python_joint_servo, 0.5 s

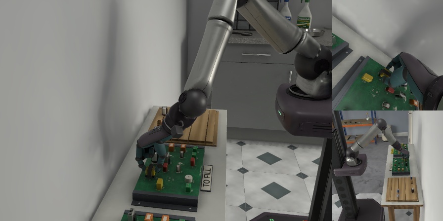R joints -14 52 32 99 80 -41 -65, 535 291 45, 2 0 -100, 100 0 2, 13, tips 15 27 124, 15 64 125, 6 46 62, -10 43 56, -22 42 51. Torso joints 643. Base. Camera 347 1111 586, 15 -91 -39, -99 -17 -1
arm.servo_j([-0.246, 0.911, 0.552, 1.734, 1.388, -0.719, -1.136])
arm.gripper.move(0.013)
arm.move_thumb(0.015, 0.027, 0.124)
arm.move_index(0.015, 0.064, 0.125)
arm.move_middle(0.006, 0.046, 0.062)
arm.move_ring(-0.010, 0.043, 0.056)
arm.move_little(-0.022, 0.042, 0.051)
torso.move(0.643)
base.move(0.000, 0.000, 0.000)

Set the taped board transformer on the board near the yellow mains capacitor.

arm.servo_j([-0.250, 0.928, 0.544, 1.728, 1.371, -0.716, -1.123])
arm.gripper.move(0.000)
arm.move_thumb(0.016, 0.042, 0.120)
arm.move_index(0.017, 0.051, 0.121)
arm.move_middle(0.006, 0.045, 0.063)
arm.move_ring(-0.010, 0.042, 0.056)
